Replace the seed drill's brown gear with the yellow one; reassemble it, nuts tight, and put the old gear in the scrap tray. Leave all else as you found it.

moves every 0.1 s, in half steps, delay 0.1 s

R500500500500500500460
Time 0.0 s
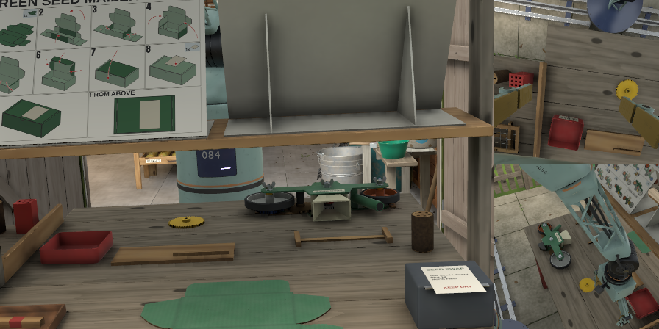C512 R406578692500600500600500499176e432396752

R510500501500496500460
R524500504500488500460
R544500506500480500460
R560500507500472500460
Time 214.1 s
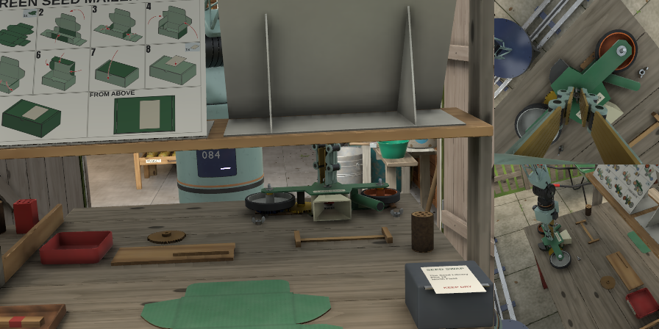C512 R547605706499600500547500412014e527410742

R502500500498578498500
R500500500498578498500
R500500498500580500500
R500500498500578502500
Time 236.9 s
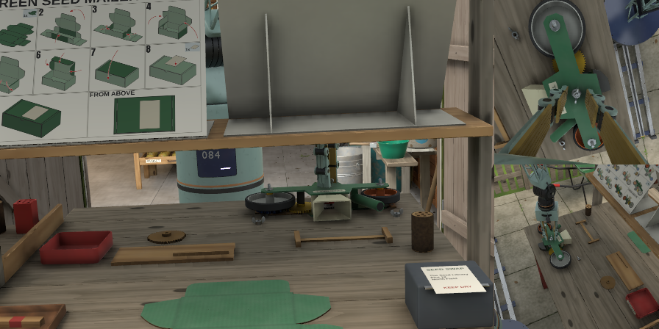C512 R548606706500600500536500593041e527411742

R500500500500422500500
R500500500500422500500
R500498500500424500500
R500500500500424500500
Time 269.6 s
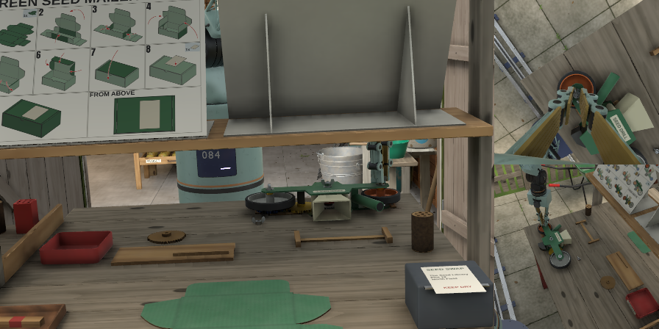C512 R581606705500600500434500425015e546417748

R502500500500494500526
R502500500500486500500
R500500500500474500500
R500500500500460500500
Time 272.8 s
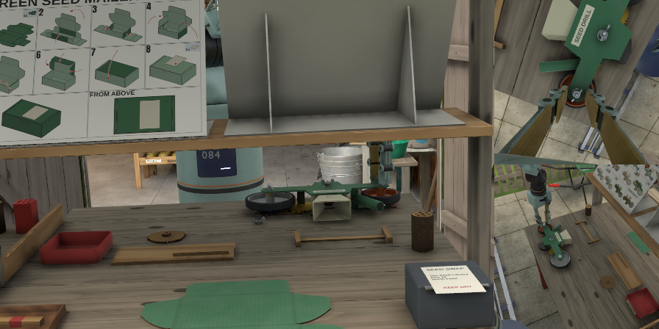C512 R581606705500600500468500595041e547417748

R500500502500424500500
R498500500500422500500
R500500500500422500500
R500500500500424500500
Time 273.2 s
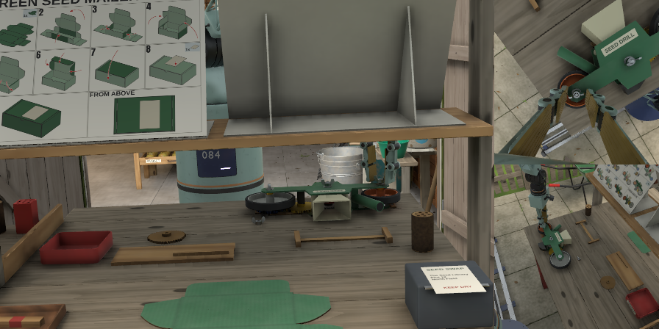C512 R581605705500600500416500554041e547417748

R500500500500422500500
R500500500500422500500
R500500500500422500500
R500500500500422500500
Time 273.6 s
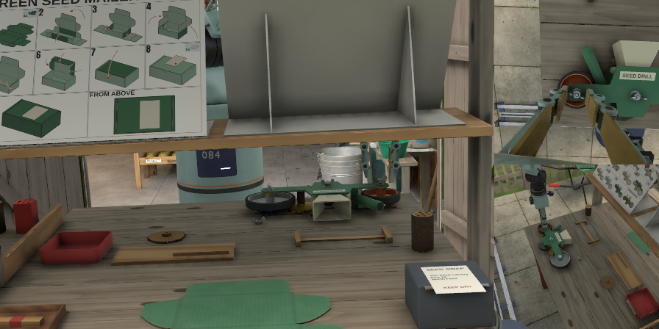C512 R581606705500600500400500505041e547417748

R500500500500422500500
R500500500500432500500
R500500500500462500500
hold
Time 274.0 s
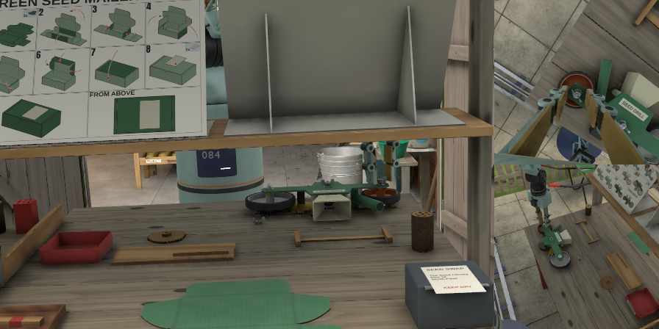C512 R581606705500600500412500453041e547417748

hold
R500500500500502500460
hold
hold
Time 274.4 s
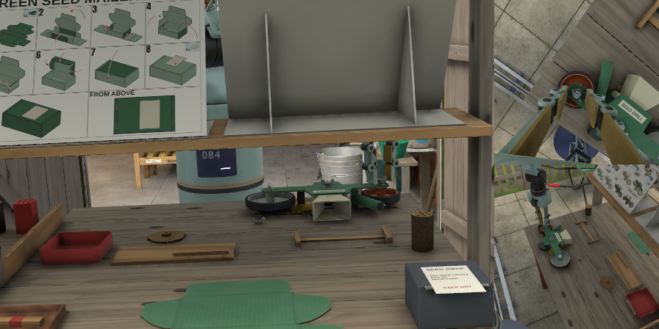C512 R581605705500600500412500452038e547417748

hold
hold
hold
hold
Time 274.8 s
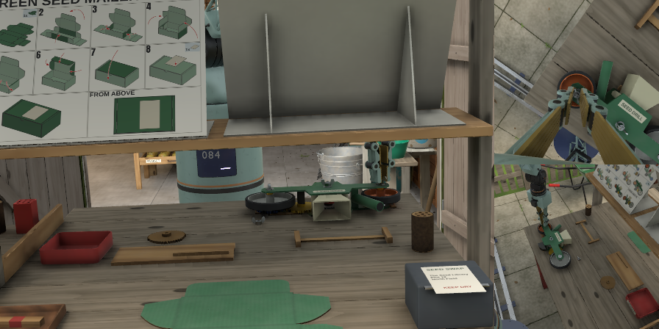C512 R581605705500600500412500452015e547417748

R500500500500524500500
R500500500500558500500
R500500500500578500500
R500500500500580500500
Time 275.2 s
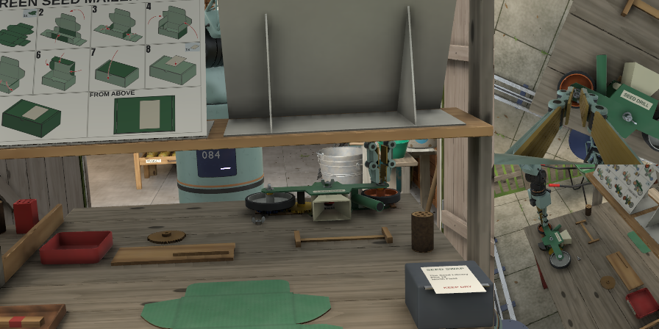C512 R581606705500600500402500479015e547417748

R500500500500580500500
R500500500500580500500
R500500500500580500500
R500500500500580500500
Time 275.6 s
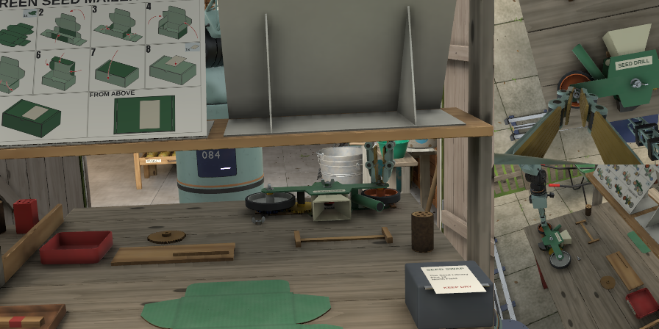C512 R581606705500600500412500547015e547417748

R500500500500580500500
R500500500500580500500
R500500500500580500500
R500500500500580500500
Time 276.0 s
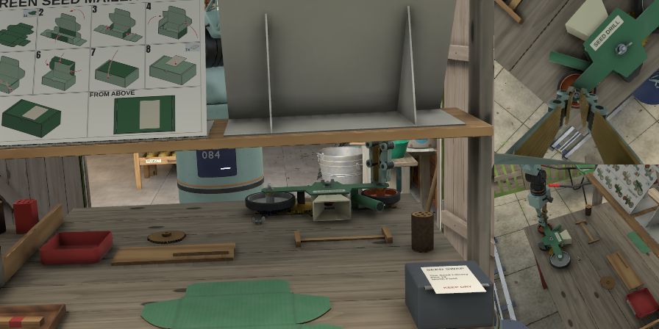C512 R581606705500600500449500586015e547417748

R500500500500582500500
R500500500500580500500
R500500500500580500500
R500500500500580500500
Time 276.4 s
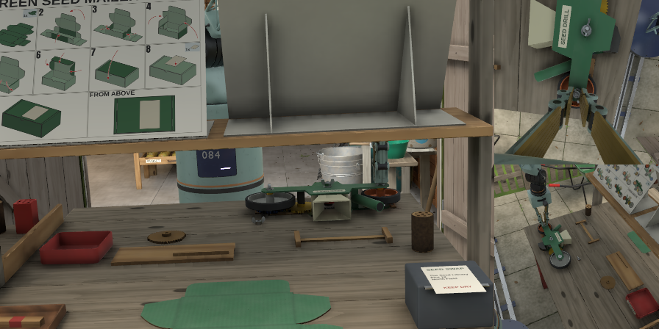C512 R582606705500600500509500600015e547417748

R500500500500580500500
R500500500500580500500
R500500502500580500500
R500500502500582500500
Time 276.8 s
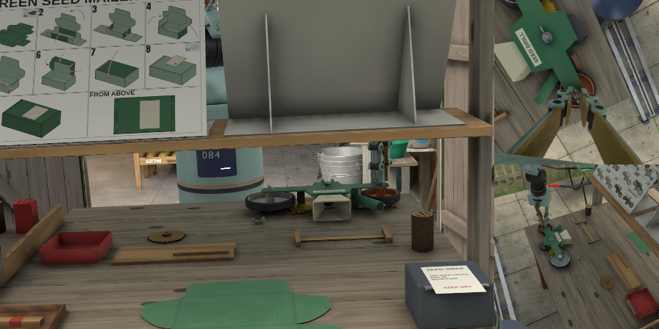C512 R581606705500600500565500576015e547417748

R500500502500580500500
R500500502500580500500
R500500502500580500500
R500500502500580500500
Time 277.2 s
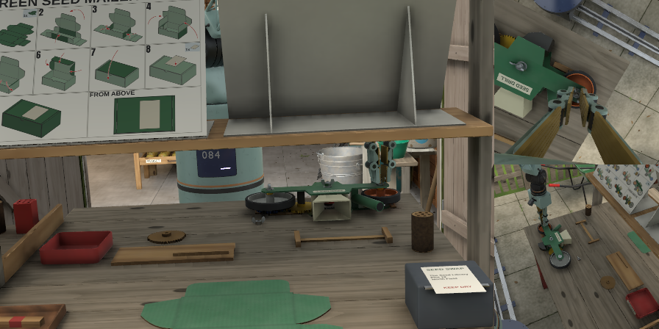C512 R581606705500600500597500523015e547417748

R500500502500580500500
R500500502500580500500
R500500502500582500500
R500500502500580500500
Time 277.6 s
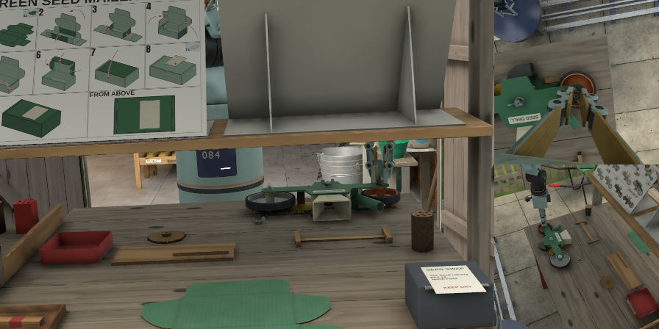C512 R581606705500600500592500462015e547417748

R502500502500580500500
R502500502500580500500
R502500502500580500500
R502500502500580498500
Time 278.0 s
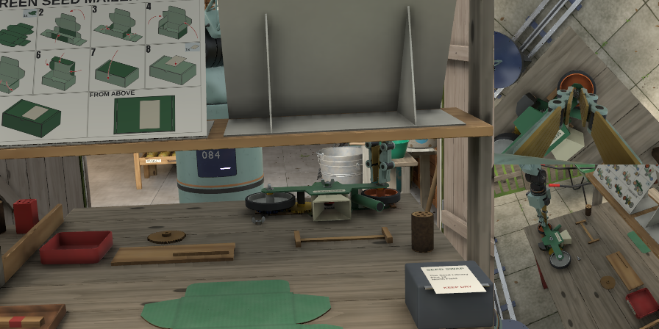C512 R581606705499600500553500415015e547417748

R502500500500580498500
R502500500500580500500
R502500500500580500500
R502500500500580498500
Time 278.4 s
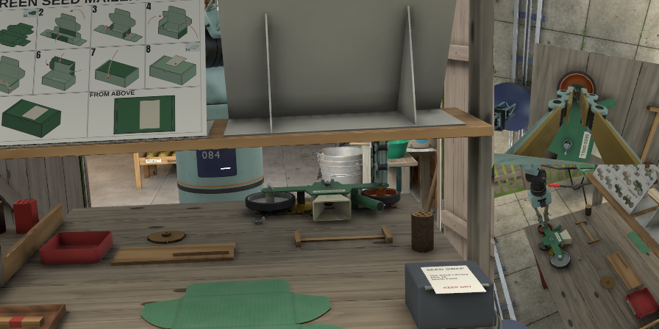C512 R581606705499600500493500400015e547417748

R502500500500580498500
R502500500498580500500
R502500500500556500500
hold
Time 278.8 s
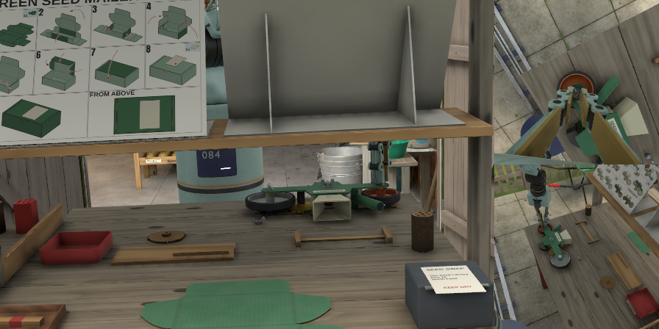C512 R581606705500600500436500423015e547417748

R502500500500504500500
hold
hold
R500500500500492500526
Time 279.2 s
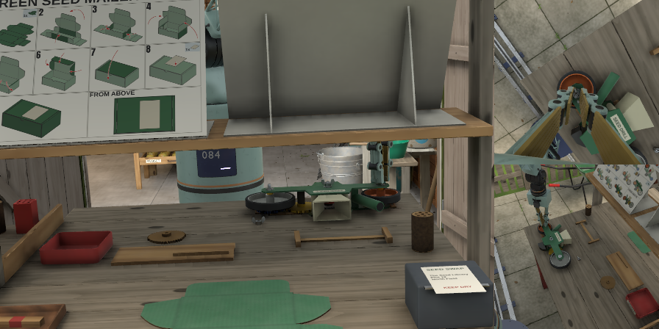C512 R581606705500600500435500424015e547417748

R500500500500486500500
R500500500500474500500
R502500500500460500500
R502500500500444500500
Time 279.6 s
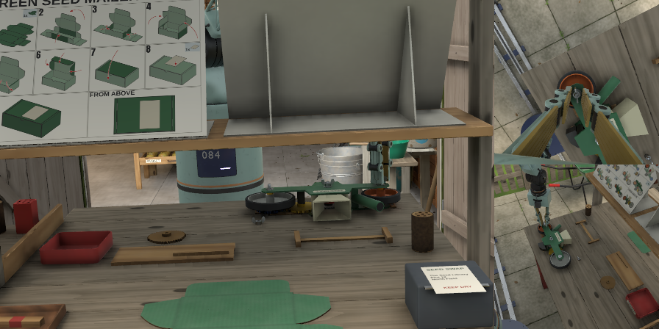C512 R581606705500600500447500415031e547417748

R498500500500430500500
R498500500500422500500
R500500500500422500500
R500500500500422500500
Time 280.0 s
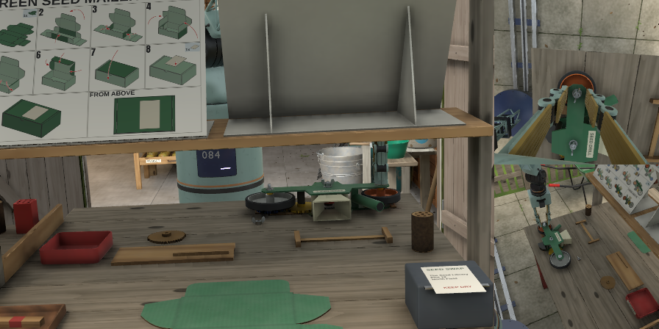C512 R581606705500600500506500400041e547417748

R500500500500422500500
R500500500500422500500
R500500500500422500500
R500500500500422500500
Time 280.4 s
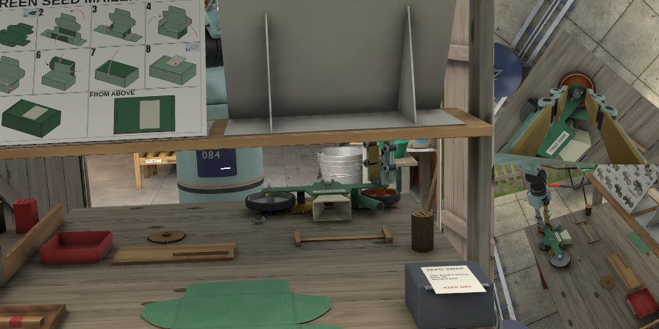C512 R581606705500600500556500417041e547417748

R500500500500422500500
R500500500500424500500
R500500500500424500500
R500500500500422500500
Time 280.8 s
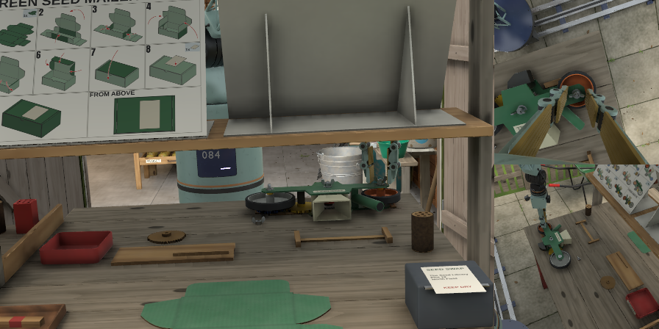C512 R581606705500600500593500463041e547417748

R500500500500422500500
R500500500500422500500
R500500500500422500500
R500500500500422500500
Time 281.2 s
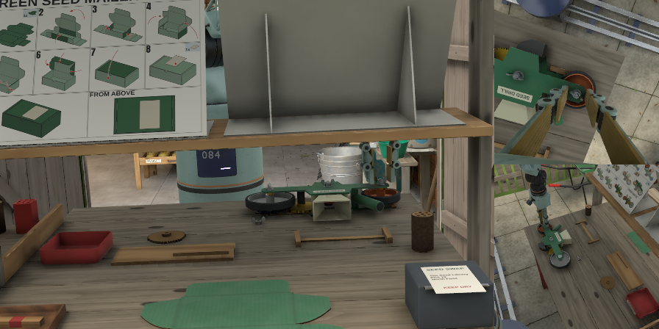C512 R581606705500600500595500530041e547417748

R500500500500422500500
R500500500500422502500
R500500500500424502500
R500500500500424500500
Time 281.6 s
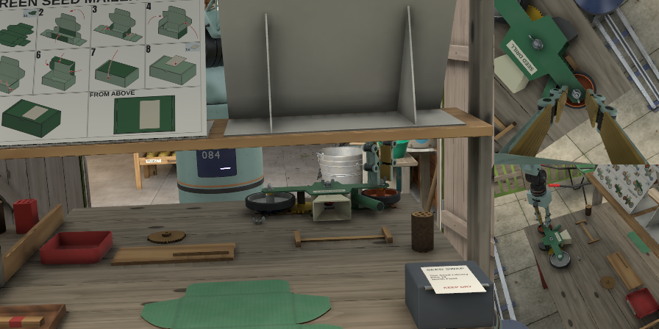C512 R581606705500600500567500574041e547417748

R500500500500422500500
R500500500500422500500
R500500500500422500500
R500500500500422500500
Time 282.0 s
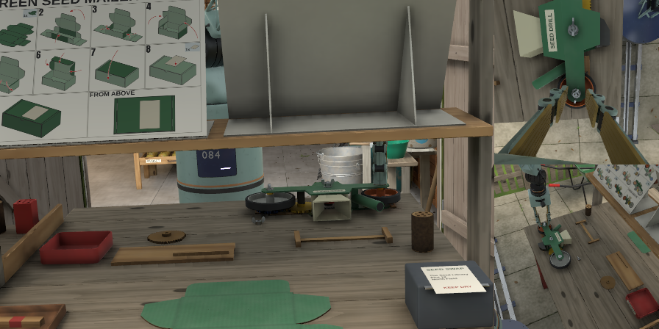C512 R581606705500600500513500599041e547417748

R500500500500422500500
R500500500500422500500
R500500500500424500500
R500500500500424500500
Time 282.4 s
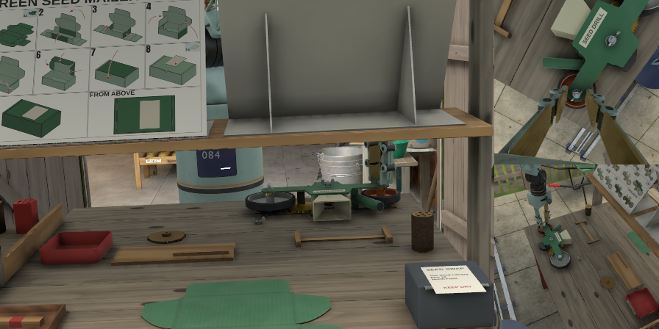C512 R581606705500600500454500589041e547417748

R500500500500422500500
R500500500500422500500
R500500500500422500500
R500500500500422500500
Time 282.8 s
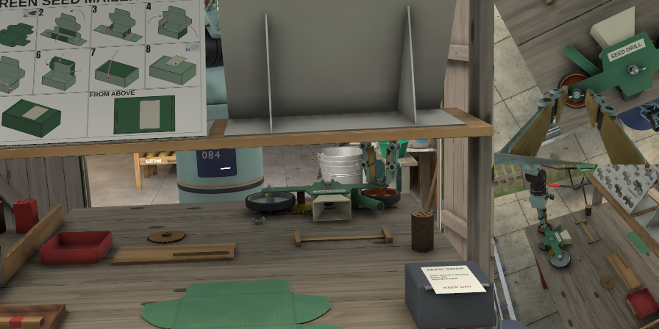C512 R581606705500600500412500547041e547417748

R500500500500424500500
R500500500500424500500
R500500500500422500500
R500500500500422500500
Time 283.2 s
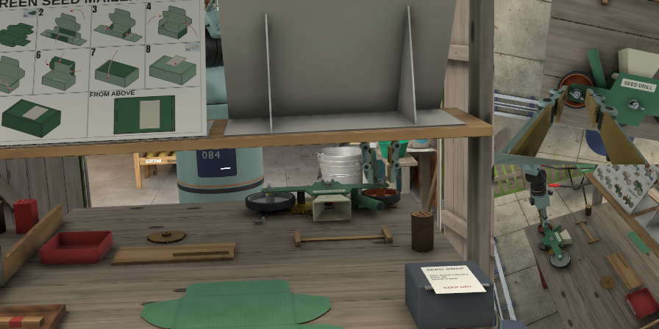C512 R581606705500600500401500489041e547417748

R500500500500432500500
R500500500500462500500
hold
hold
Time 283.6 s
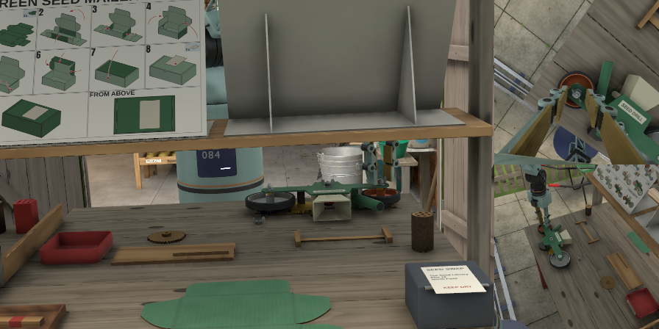C512 R581606705500600500413500451041e547417748

R500500500500502500460
hold
hold
hold
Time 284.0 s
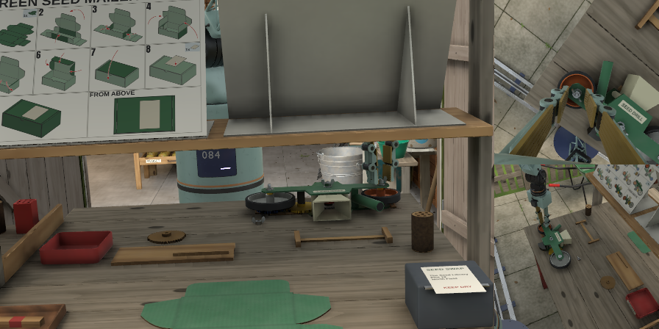C512 R581606705500600500412500452031e547417748

hold
hold
hold
R500500500500524500500
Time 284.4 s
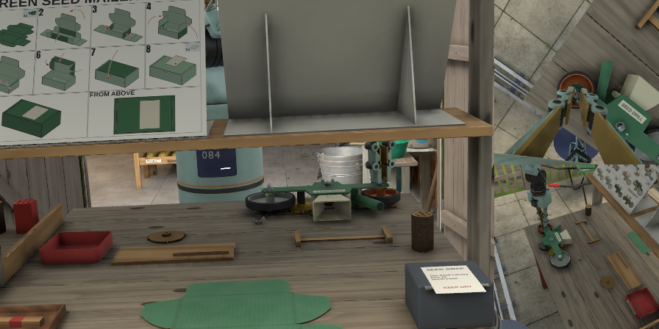C512 R581606705500600500412500452015e547417748

R500502500500558500500
R500502500500576500500
R500502500500580500500
R500502500500580500500
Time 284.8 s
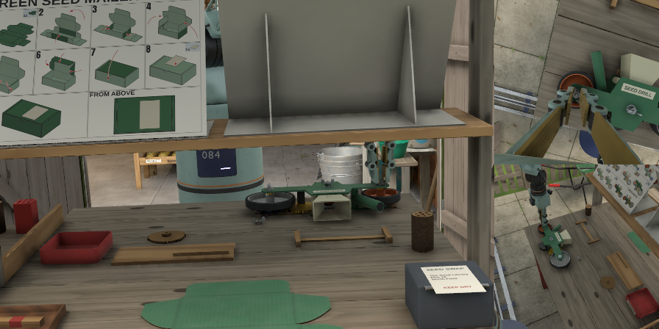C512 R581606705500600500400500502015e547417748

R500502500500580500500
R500502500500580500500
R500502500500580500500
R500502500500580500500
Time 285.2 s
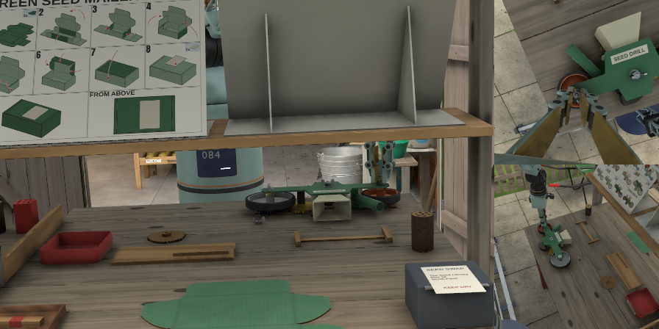C512 R581606705500600500416500554015e547417748

R500502500500580500500
R500502500500582500500
R500502500500580500500
R500502500500580500500
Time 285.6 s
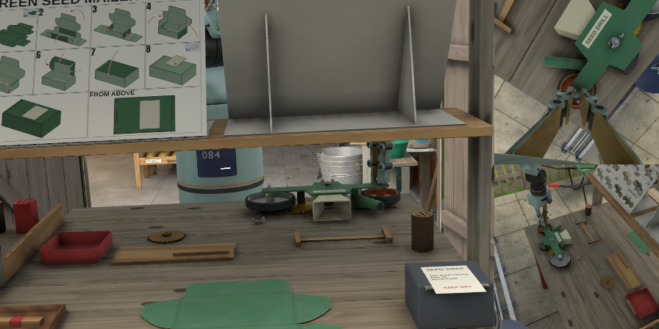C512 R581606705500600500463500593015e547417748

R500502500500580500500
R500502500500580500500
R500502500500580500500
R500502500500580500500
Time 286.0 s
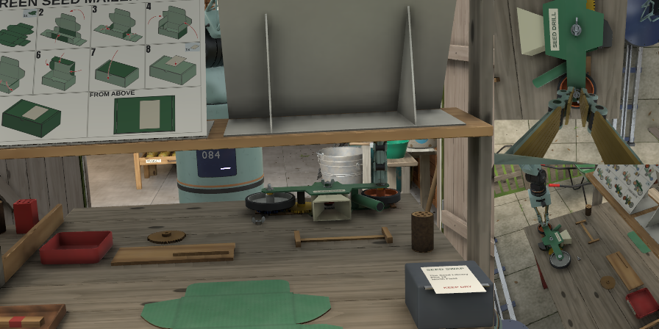C512 R581606705500600500524500597015e547417748

R500502500500580500500
R500502500500580500500
R500502500500580500500
R500502500500580500500
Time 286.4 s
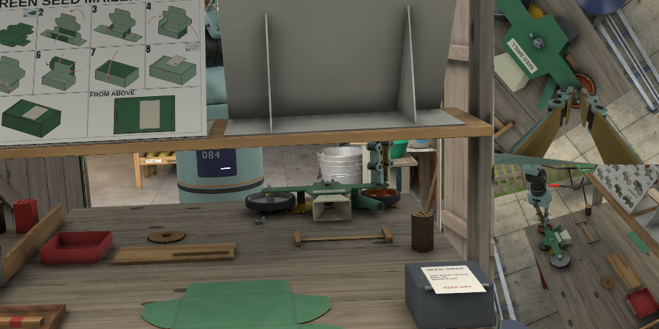C512 R581606705500600500576500565015e547417748

R500502500500582500500
R500502500500582500500
R500502500500580500500
R500502500500580500500
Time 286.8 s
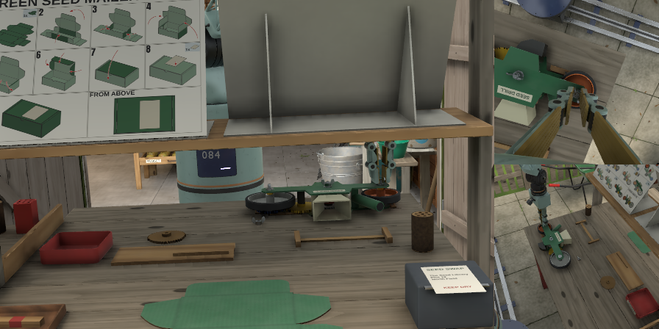C512 R581606705500600500600500507015e547417748

R500502500500580500500
R500502500500580500500
R500502500500580500500
R500502500500580500500
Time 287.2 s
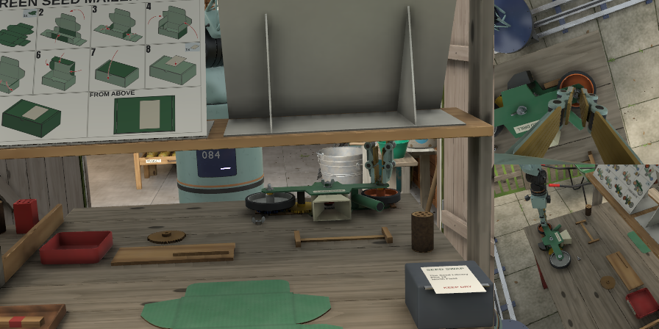C512 R581606705500600500585500448015e547417748

R500502500500580500500
R500502500500580500500
R500502500500580500500
R500502500500582500500
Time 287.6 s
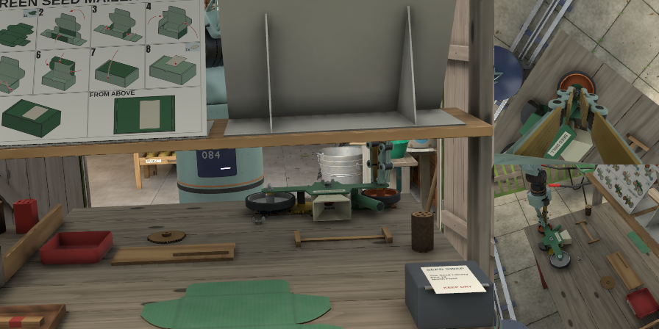C512 R581606705500600500532500405015e547417748

R500502500500582500500
R500502500500580500500
R500502500500580500500
R500502500500580500500
